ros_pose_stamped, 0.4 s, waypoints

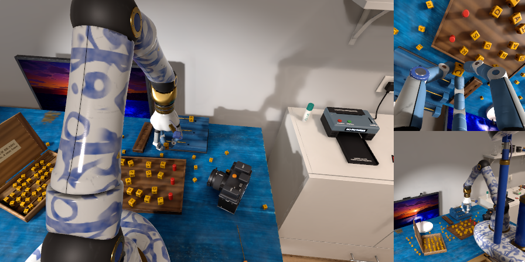R 501 -36 126, -3 3 -100, -5 100 3, 18, tips 0 -17 146, 15 8 147, -15 8 146. Base. Camera -78 -167 731, 73 3 -68, 7 -100 3
pose: {position: {x: 0.5006, y: -0.0355, z: 0.1255}, orientation: {x: 0.025, y: -0.999, z: -0.015, w: 0.016}}
gripper: {position: 0.0183}
thumb: {thumb_x: 0.0000, thumb_y: -0.0175, thumb_z: 0.1464}
index: {index_x: 0.0150, index_y: 0.0080, index_z: 0.1465}
middle: {middle_x: -0.0148, middle_y: 0.0083, middle_z: 0.1464}
base: {forward: 0.0000, left: 0.0000, turn_left: 0.000}

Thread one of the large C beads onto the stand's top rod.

pose: {position: {x: 0.5719, y: -0.0773, z: 0.1243}, orientation: {x: -0.305, y: -0.952, z: -0.012, w: -0.005}}
gripper: {position: 0.0035}
thumb: {thumb_x: 0.0000, thumb_y: -0.0145, thumb_z: 0.1451}
index: {index_x: 0.0093, index_y: 0.0049, index_z: 0.1439}
middle: {middle_x: -0.0099, middle_y: 0.0061, middle_z: 0.1444}
base: {forward: -0.0001, left: 0.0000, turn_left: 0.000}
